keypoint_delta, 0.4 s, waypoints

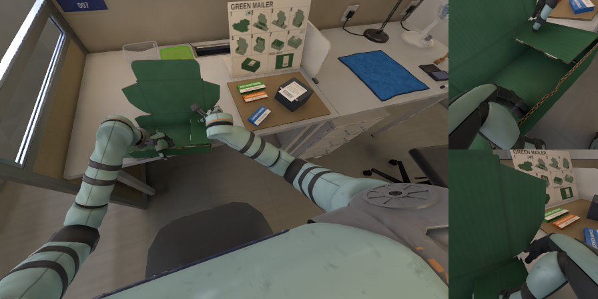R -50 477 389, -60 73 33, 59 12 80, 63, tips 15 6 105, 17 88 105, 3 74 105. L -188 530 253, 33 88 -34, -11 -32 -94, 45, tips 13 -8 104, 18 -67 105, 4 -63 103. Base. Head -16 53. Camera 552, 4 89 45, 100 -5 0

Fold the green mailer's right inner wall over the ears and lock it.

R494506489510506513501501495t498507500i500499500m500492500 L500506501499497492500502500t500498500i500501500m499494502 B500500500
